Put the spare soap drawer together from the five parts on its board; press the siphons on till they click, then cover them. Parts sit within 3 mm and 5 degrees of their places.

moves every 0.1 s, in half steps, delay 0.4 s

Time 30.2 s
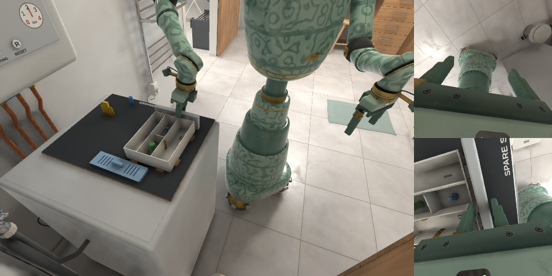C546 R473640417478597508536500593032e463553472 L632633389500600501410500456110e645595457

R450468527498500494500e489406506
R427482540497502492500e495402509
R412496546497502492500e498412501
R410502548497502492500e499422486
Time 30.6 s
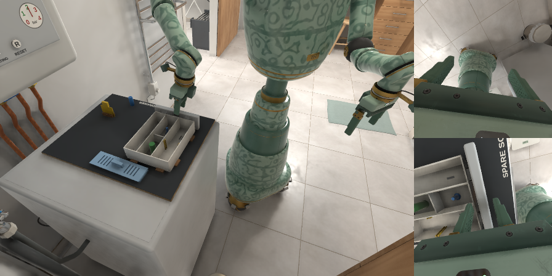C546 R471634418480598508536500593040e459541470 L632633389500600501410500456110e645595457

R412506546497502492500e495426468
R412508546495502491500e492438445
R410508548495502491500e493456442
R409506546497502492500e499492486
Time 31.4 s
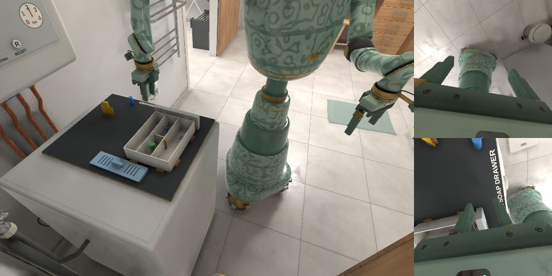C546 R433634439492600504539499592040e457513462 L632634389500600501410500456110e645595457

R456516525e504550515
R474516513499500498500e501532502
R489510506
R495504504500500500500
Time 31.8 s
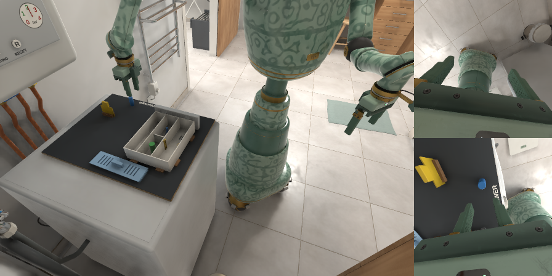C546 R417636448498600502540499592040e459527474 L632633389500600501410500456110e645594457

hold
hold
hold
hold
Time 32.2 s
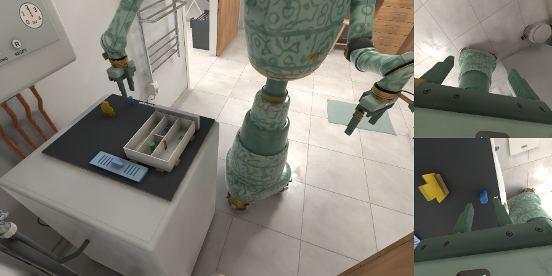C546 R415638450499600501539499592040e459531474 L632633389500600501410500456110e645594457

hold
hold
R498498501
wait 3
R503512500
R503526500499500498500
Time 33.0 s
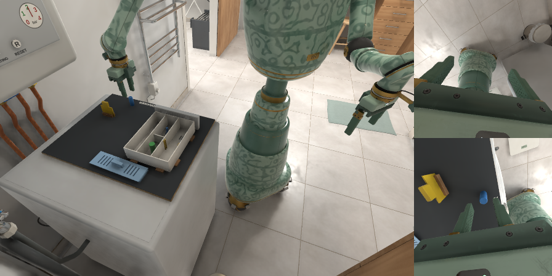C546 R414638450499600501539499592040e459531474 L632633389500600501410500456110e645594457

R501544502
R501554502
R500552500
R500538500e508542497
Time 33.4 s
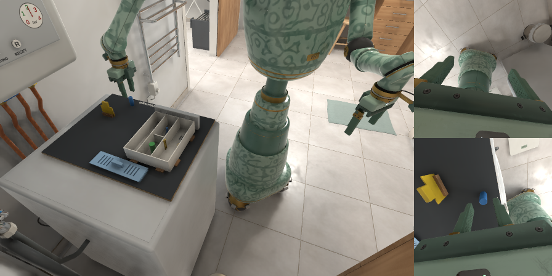C546 R415642450500600501540500592040e459534474 L632633389500600501410500456110e645594457

R501524502e506532501
R501512502e503518500
Re504504502
hold
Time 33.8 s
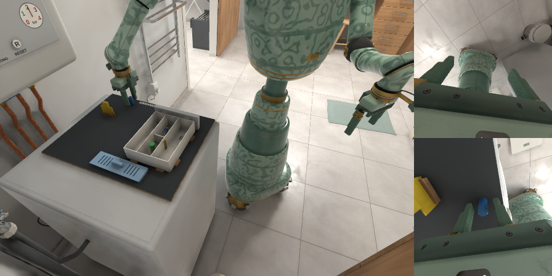C546 R415652450500600501539500592040e460544472 L632633389500600501410500456110e645595457

hold
R500500500500500500460
hold
hold
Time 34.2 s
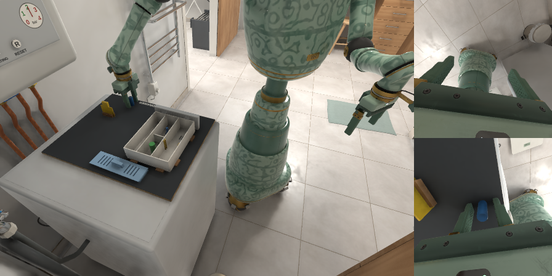C546 R415653450500600501540500592040e461546472 L632633389500600501410500456110e645594457

hold
hold
hold
R500486500
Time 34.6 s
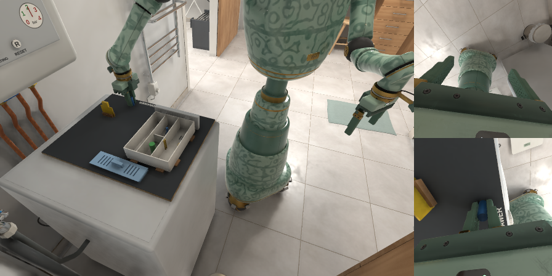C546 R415653450500600501540500592016e461547472 L632633389500600501410500456110e645594457

R503468498
R514446486
R531432468500498500500
R550438448
R566454432
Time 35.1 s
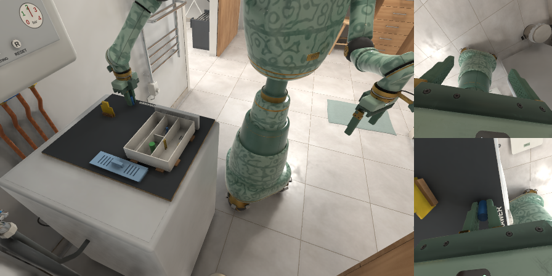C546 R415648449499600501540500592016e461543473 L632633389500600501410500456110e645594457

R574470426499498498500
R578478421
R579482423e490460442
R579484423499498498500e493466439
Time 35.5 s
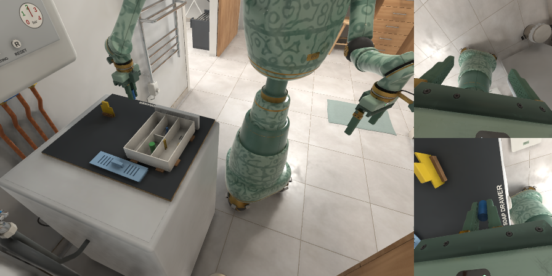C546 R424638440499600501539500592016e458526470 L632633389500600501410500456110e645594457

R577482424e495474438
R577484424e496482440
R579494423500498500500e496498440
R576508428e496516440
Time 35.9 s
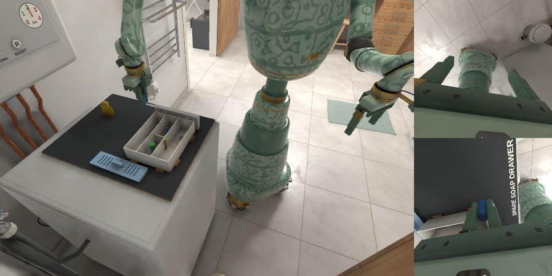C546 R442633421499600500537500593016e455516458 L632633389500600501410500456110e645595457

R556528445497498500500
R534544466
R516544485
R503530495500500500500
